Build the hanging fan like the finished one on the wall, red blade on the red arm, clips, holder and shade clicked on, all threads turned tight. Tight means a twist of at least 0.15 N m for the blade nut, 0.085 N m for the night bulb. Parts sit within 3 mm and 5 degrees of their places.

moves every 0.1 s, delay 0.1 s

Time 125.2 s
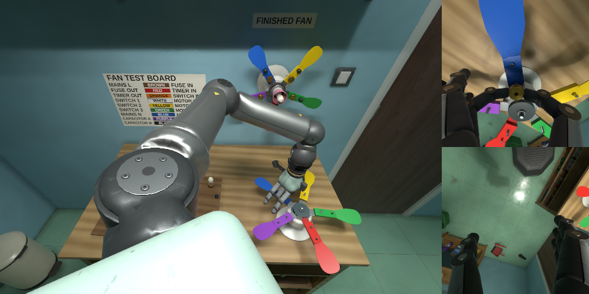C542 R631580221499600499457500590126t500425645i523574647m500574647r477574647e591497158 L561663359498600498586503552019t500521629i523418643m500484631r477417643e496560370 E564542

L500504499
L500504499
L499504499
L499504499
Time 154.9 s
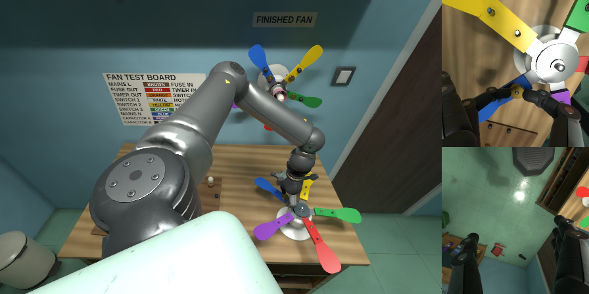C542 R631579221499600499457500590126t500425645i523574647m500574647r477574647e591497158 L560664359500600507509507401017t500520629i523396628m500486630r477397628e501549369 E564542

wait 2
L499500499500498500500t500493497m500512494
Lt500499500m500501500
Lt500501500m500499500
L499500499500497500500
L499498499500485500500t500502500m500499500
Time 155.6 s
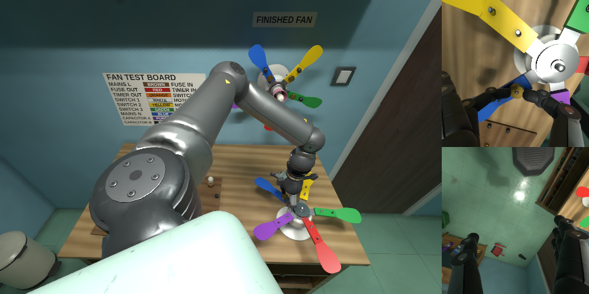C542 R631579221499600499457500590126t500425645i523574647m500574647r477574647e591497158 L560664359500600507511507401018t500521629i523396628m500485630r477397628e501549369 E564542

L499497499500472500500e505501499
L499497499500466499500t500505500i500501500m500495500
L499498499500464499500t500509500m500489500r500500501
L498499499500464500500t500507500i500501501m500491500
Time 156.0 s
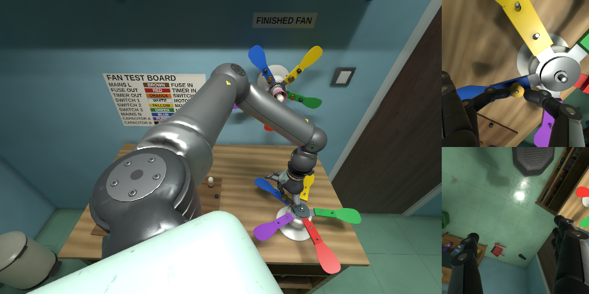C542 R631580221499600499457500590126t500425645i523574647m500574647r477574647e591497158 L560664359498600506543507410022t500523629i523396628m500483630r477397628e502550369 E564542

L499498499500465500500t500503500i500498498
L500499498500465499500
L499499499500465499500t500499500i500498498r500501501
L498499499499465500500i500498498e502503499
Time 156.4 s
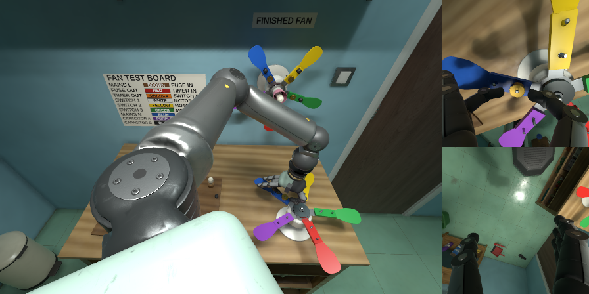C542 R631580221499600499457500590126t500425645i523574647m500574647r477574647e591497158 L560664359495600504583507445036t500528628i523399630m500475631r477397628e502553369 E564542

L499499499499464500500
L500499498500464500500
L499500498500464500500
L499499498500465499500
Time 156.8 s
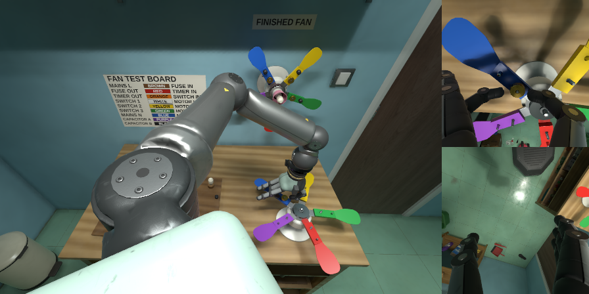C542 R631581221499600499457500590126t500425645i523574647m500574647r477574647e591498158 L560665359493600501600507496036t500528628i523399631m500475631r477397629e502556369 E564542

L499499499500465499500
L499499499500465500500
L500499499499465500500
L500499498499464499500
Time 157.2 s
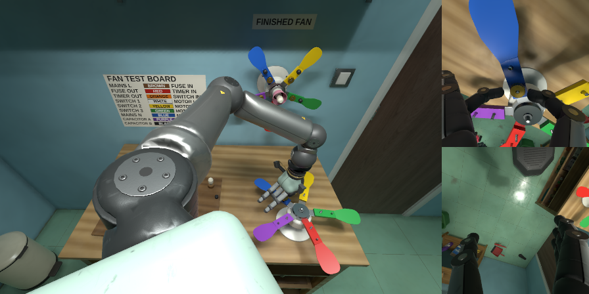C542 R631581221499600499457500590126t500425645i523574647m500574647r477574647e591498158 L560665359494600498588506547036t500528629i523399631m500475631r477397629e499558369 E564542

L499499498500464499500e497502501
L499499499500465500500
L500499499500465500500
L500500499499465500500
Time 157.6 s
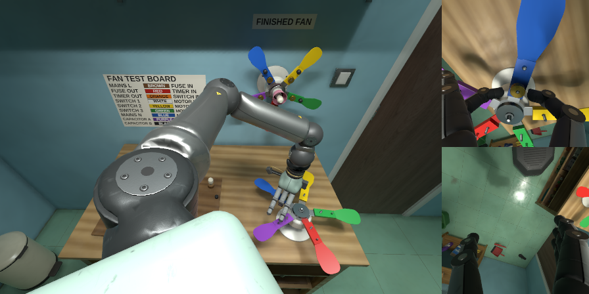C542 R631581221499600499457500590126t500425645i523574647m500574647r477574647e591498158 L560665358497600495551506586036t500528629i523399631m500475631r477397629e497560370 E564542

L500499499499465499500
L500499499500465499500
L500499499500464500500
L499500499500464500500
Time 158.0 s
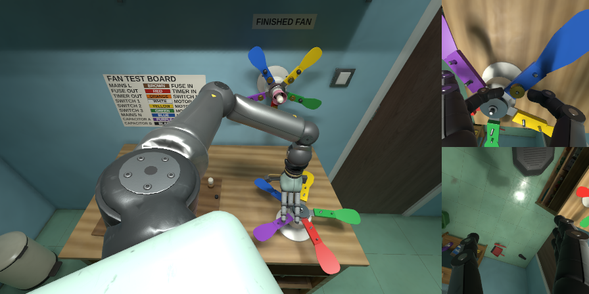C542 R631581221499600499457500590126t500425645i523574647m500574647r477574647e591498158 L560665358500600493501507600036t500528629i523399631m500475631r477397629e493562370 E564542

L500501499500467499500
L500502499500479499500
L499501499
L499500499e505498500
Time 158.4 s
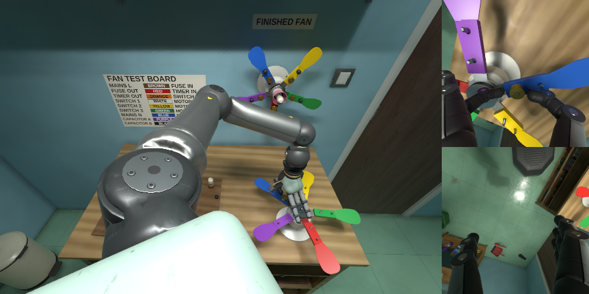C542 R631581221499600499457500590126t500425645i523574647m500574647r477574647e591498158 L561666358504600494458507590036t500528629i523399631m500475631r477397629e491564370 E564542

hold
hold
hold
hold
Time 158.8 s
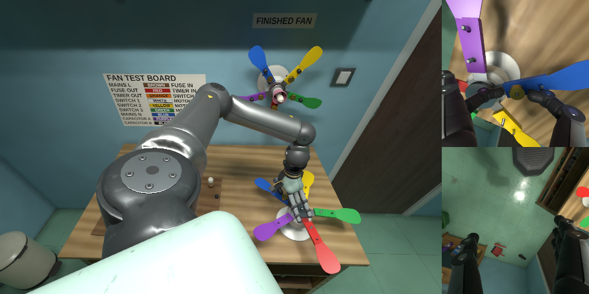C542 R631580221499600499457500590126t500425645i523574647m500574647r477574647e591497158 L560665358504600494457507590036t500528629i523399631m500475631r477397629e491563370 E564542

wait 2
L500499500500501500500t500496500i500498498m500503500
L501499501t500493500m500507500
Lt500490500m500510500
Lt500490500i500498498m500511500
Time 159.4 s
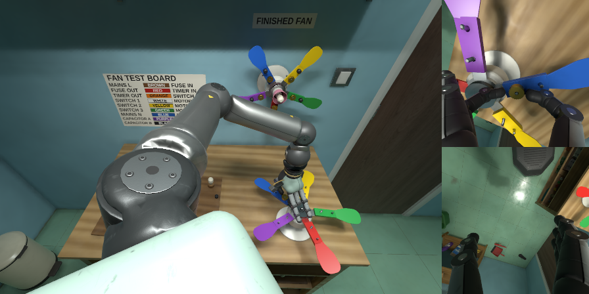C542 R631580221499600499457500590126t500425645i523574647m500574647r477574647e591497158 L561665359503600494458507591028t500524629i523400631m500478631r477397629e492563370 E564542

Lt500494500m500505500
Lt500503499m500501499
Lt500496496i500499499m500513492r500502502
Lt500488491i500502501m500524483r500505504
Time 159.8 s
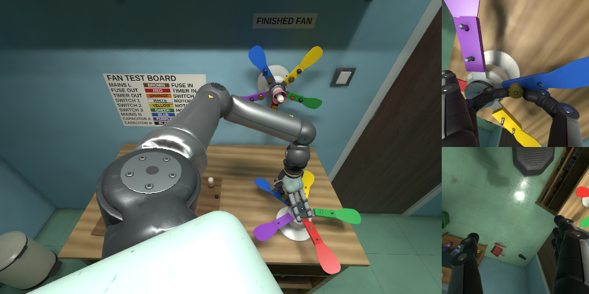C542 R631580221499600499457500590126t500425645i523574647m500574647r477574647e591497158 L561665359503600494458507591021t500521629i523400632m500482631r477397629e492563370 E564542

Lt500482488i500505504m500529478r500508506
Li500506505m500527480r500507506
Lt500480488i500505504m500530479r500506505
Li500503502r500507505
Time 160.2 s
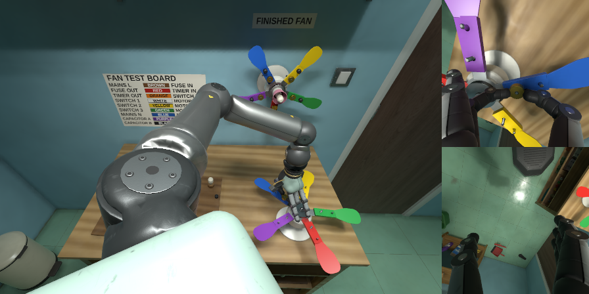C542 R631580221499600499457500590126t500425645i523574647m500574647r477574647e591497158 L561665359503600494458507591018t500521628i523407637m500485629r477404635e492563370 E564542

Li500493494r500494494
Lr500491492
Li500489491r500488490
Li500492493
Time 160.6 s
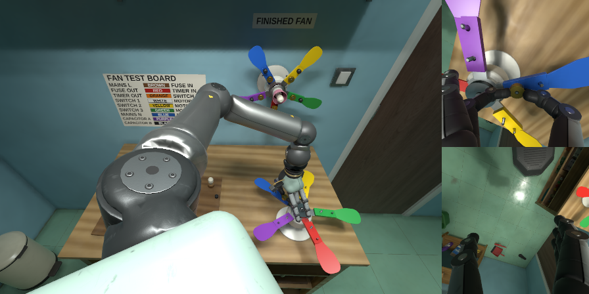C542 R631580221499600499457500590126t500425645i523574647m500574647r477574647e591497158 L561665359503600494458507591018t500521629i523403634m500485630r477401632e492563370 E564542

hold
hold
hold
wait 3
L498500499500524500500
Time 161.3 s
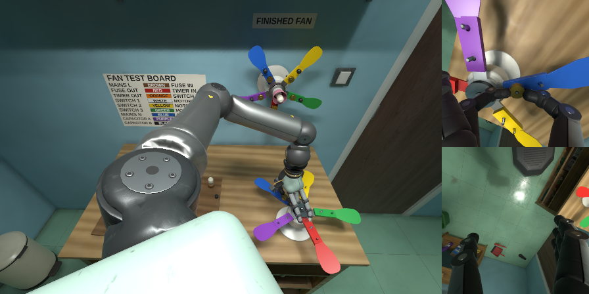C542 R631580221499600499457500590126t500425645i523574647m500574647r477574647e591497158 L561665359503600494458507591018t500521629i523397628m500485630r477397628e492563371 E564542

L498500499500548500500
L498500499500556500500
L498500500501557500500e515492498
L498500500501558500500
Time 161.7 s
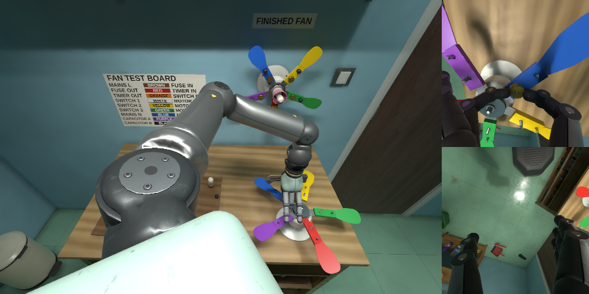C542 R631580221499600499457500590126t500425645i523574647m500574647r477574647e591497158 L561665358500600493512507599018t500521629i523397628m500485630r477397628e494562370 E564542

L498500501501557500500
L498500501501556500500
L498500501501556500500
L499500502501557500500e513490497
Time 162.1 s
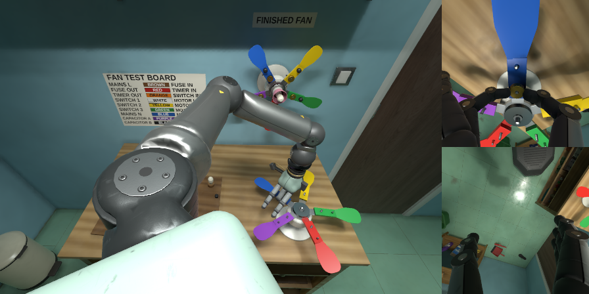C542 R631579221499600499457500590126t500425645i523574647m500574647r477574647e591497158 L560664359495600496583507555018t500521629i523397628m500485630r477397628e499558370 E564542

L499500502501555500500
L500500502500540500500
L500500501500526500500
L499500500500520500500
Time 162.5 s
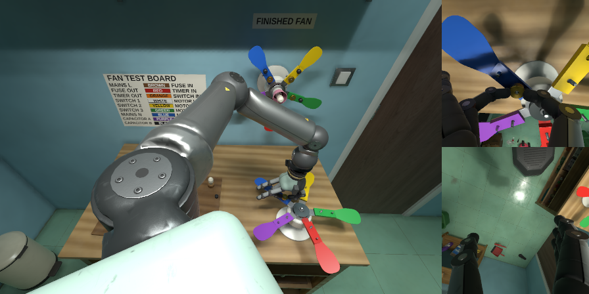C542 R631580221499600499457500590126t500425645i523574647m500574647r477574647e591497158 L560665359493600500598507483018t500521629i523397628m500485630r477397628e502555369 E564542

L499500500500519500500
L499500500500519500500
L499500499501519500500
L499500499501519500500
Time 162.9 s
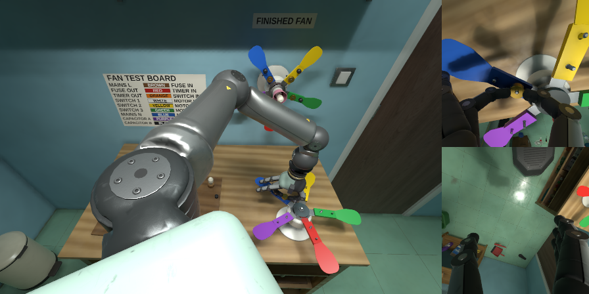C542 R631580221499600499457500590126t500425645i523574647m500574647r477574647e591497158 L560665359494600502589507455018t500521629i523397628m500485630r477397628e503553368 E564542

L500500499500517500500
L500500499500511500500
hold
hold
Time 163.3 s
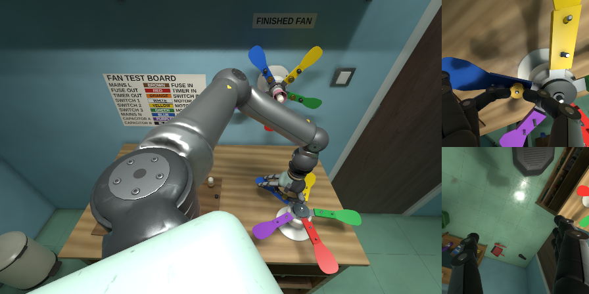C542 R631580221499600499457500590126t500425645i523574647m500574647r477574647e591497158 L560665360495600504576507435017t500521629i523397628m500486630r477397628e503553368 E564542

L499500499500506500500
L499500499500512500500
L499500499500514500500
L499500499500515500500
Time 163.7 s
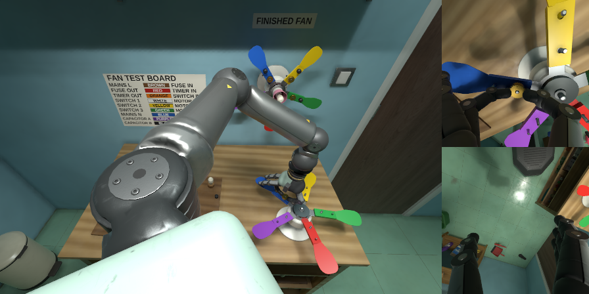C542 R631580221499600499457500590126t500425645i523574647m500574647r477574647e591497158 L560665360495600505569507428017t500520629i523397628m500486630r477397628e503552368 E564542

L499500499500515500500
L499500499500514500500
L499500499500509500500
hold
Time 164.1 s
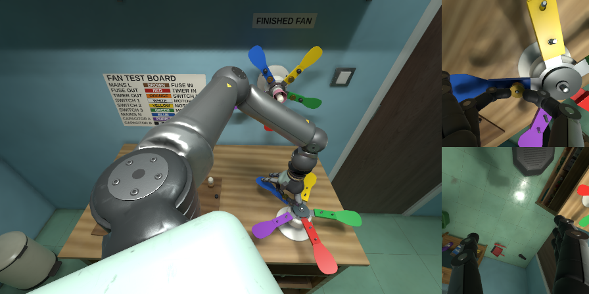C542 R631580221499600499457500590126t500425645i523574647m500574647r477574647e591497158 L560665360496600505552507415017t500520629i523397628m500486630r477397628e503551368 E564542

hold
hold
hold
hold
L499500498500499500500t500490495m500516491
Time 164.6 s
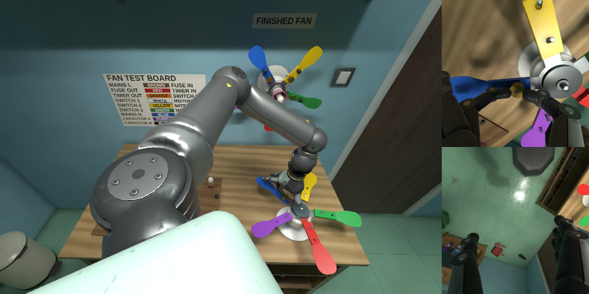C542 R631580221499600499457500590126t500425645i523574647m500574647r477574647e591497158 L560665360496600506550507414017t500520629i523397628m500486630r477397628e503551368 E564542

Lt500499500m500501500
Lt500501500m500500501
Lt500501500m500499500
Lt500501500
L499498500500499500500t500502500m500499500e504496499
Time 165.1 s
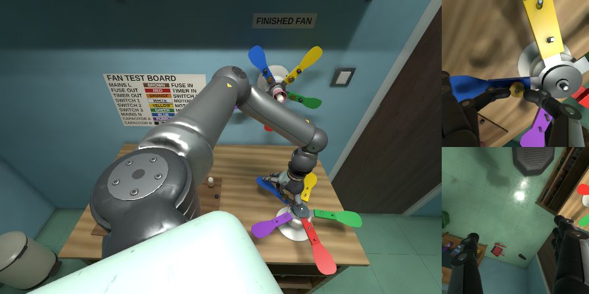C542 R631580221499600499457500590126t500425645i523574647m500574647r477574647e591497158 L560665360496600506550507414019t500522629i523397628m500485631r477397628e503551368 E564542

L494488502500498500500t500505500m500495500
L487479505500493499500t500509501m500489500
L472482512500475499500i500501501m500490500r500501501
L458490519499458499500t500503500m500494500
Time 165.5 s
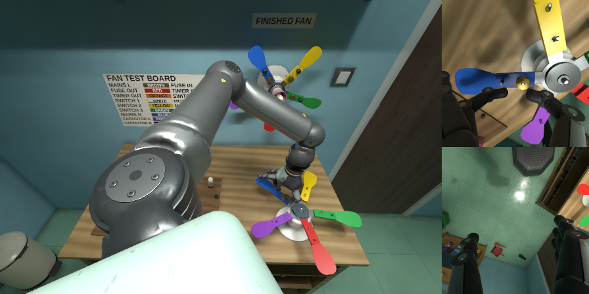C542 R631580221499600499457500590126t500425645i523574647m500574647r477574647e591497158 L556660361496600505558507419031t500527629i523397628m500479630r477397628e499548370 E564542

L452497523499449499500t500499499
L451501523499447500500
L451502522499447500500t500498500
L453503520500448499500
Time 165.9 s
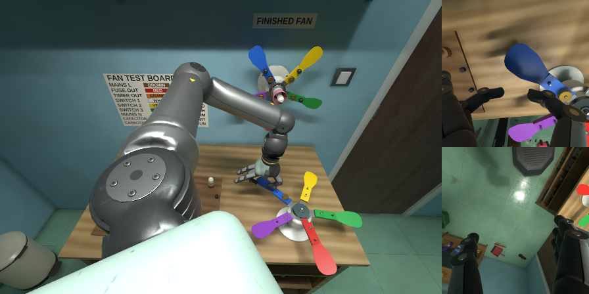C542 R631580221499600499457500590126t500425645i523574647m500574647r477574647e592497158 L536659372494600500598506482035t500528628i523398629m500475631r477398629e479550373 E564542

L452504517500448499500
L451505515500448500500
L451506512500448500500
L450508509500448500500
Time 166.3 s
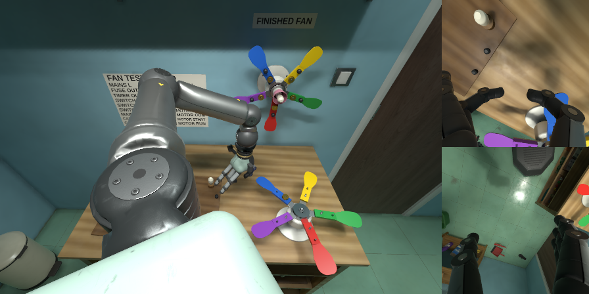C542 R631580221499600499457500590126t500425645i523574647m500574647r477574647e592497158 L515661380496600497582505558035t500527629i523398629m500475631r477398629e457553371 E564542

L450511505500448499500
L449513502500447500500e459505481
L450513499500448500500e460505479
L450515496500447500500e461506477
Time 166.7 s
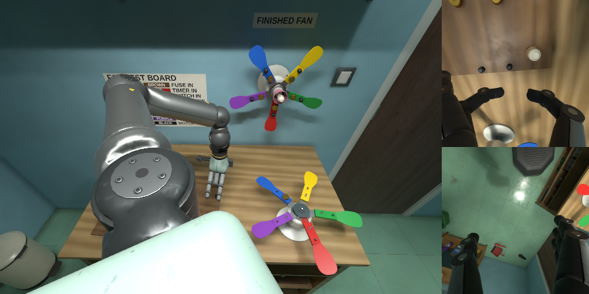C542 R631579221499600499457500590126t500425645i523574647m500574647r477574647e592497158 L493666383500600496516504599035t500527629i523398629m500475631r477398629e438554364 E564542

L452516493500448500500e467504478
L451518491500448501500e468506476
L453517491501449501500e470506475
L454517491500450500500e472506474
